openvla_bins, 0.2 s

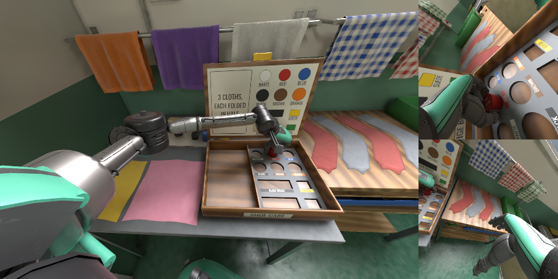R 498 49 126, 6 74 68, 43 -63 65, 96, tips 15 -12 123, 21 106 124, 4 106 125, -13 107 122, -28 104 102. L 272 41 586, 3 56 83, -99 14 -6, 32, tips 15 -14 124, 15 -80 125, 6 -43 73, -10 -41 63, -21 -39 57. Base. Head 26 35. Camera 490, -6 -74 -68

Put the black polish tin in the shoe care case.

128 128 128 128 128 128 255 128 128 128 128 128 128 128 128 128 128 128 128 128 128 128 128 128 128 128 128 128 87 128 128 128 128 128 128 128 128 129 129 129 129 128 129 129 128 128 128 128 128
